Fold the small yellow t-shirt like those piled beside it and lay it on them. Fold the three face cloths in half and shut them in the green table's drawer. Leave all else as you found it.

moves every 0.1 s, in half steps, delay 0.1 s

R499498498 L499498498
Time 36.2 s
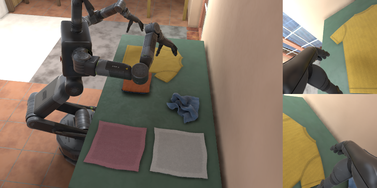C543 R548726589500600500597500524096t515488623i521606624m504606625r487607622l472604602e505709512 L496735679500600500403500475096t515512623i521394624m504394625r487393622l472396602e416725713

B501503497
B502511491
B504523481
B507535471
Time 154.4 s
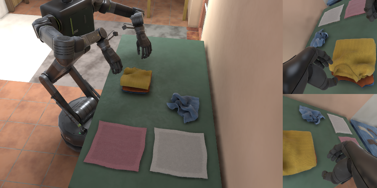C543 R470728546507600501567496426037t515521625i521573625m504573625r487574622l472576610e415659497 L507727585494600497448500585038t515480625i521427625m504426625r488426622l473424609e499704682

R481506477499482504500 L468506504503472497500
R481508479499482504500 L469506507503472497500
R481508479497482503500 L469506507503472497500
R481506479497482503500 L469508507505470497500
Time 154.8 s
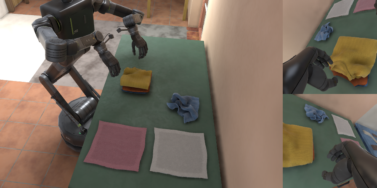C543 R466729542505600502576498435037t515521625i521573625m504573625r487574622l472576610e407660492 L501729586497600497431500573038t515480624i521427625m504426625r488426622l473424609e499706680

R480506481499482504500 L470506505505470497500
R481506479499484506500 L470506505503472497500
R482508479499484504500 L472506505503474497500
R489504487 L480504505502482499500
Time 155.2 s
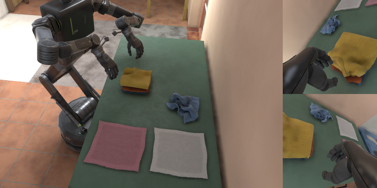C543 R462731537501600500584499446037t515521625i521573625m504573625r487574622l472576610e396661488 L494731588500600499417500555038t515480624i521427625m504426625r488426622l473424609e498711672

R495500497500496502500 L491500502
hold
hold
hold
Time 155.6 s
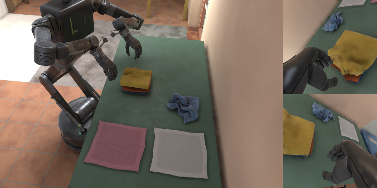C543 R461731536500600500585500447037t515521625i521573625m504573625r487574622l472576610e395661487 L494731588500600500415500552038t515480624i521427625m504426625r488426622l473424609e498712670

hold
hold
hold
R500498502
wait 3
B500498500
B502494502
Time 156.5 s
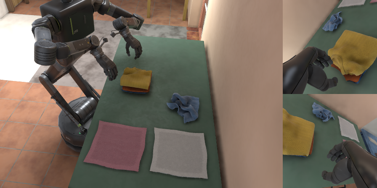C543 R462731536500600500585500447037t515521625i521573625m504573625r487574622l472576610e396661487 L494731588500600500415500553038t515480624i521427625m504426625r488426622l473424609e498712670

B504488505
B505481507
B507475509
L495498495500500498500 B509469511
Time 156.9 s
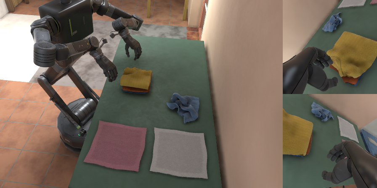C543 R461731531500600500586500449037t515521625i521573625m504573625r487574622l472576610e395661480 L492731583500600500414500551038t515480624i521427625m504426625r488426622l473424609e495712665

B511462514
B512457516
B514452518
B515448519
